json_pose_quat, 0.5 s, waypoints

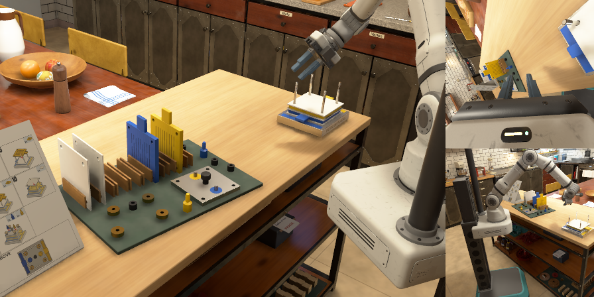R 634 22 215, 5 73 -68, -9 -68 -73, 28. Base. Camera -692 854 775, 80 -36 -48, -38 -92 5
{"arm": {"position": [0.634, 0.022, 0.215], "rotation": [0.398, -0.916, 0.050, -0.007], "gripper": 0.028}, "base": [0.000, 0.000, 0.000]}

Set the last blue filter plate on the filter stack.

{"arm": {"position": [0.602, 0.214, 0.246], "rotation": [0.192, -0.978, -0.056, 0.058]}}
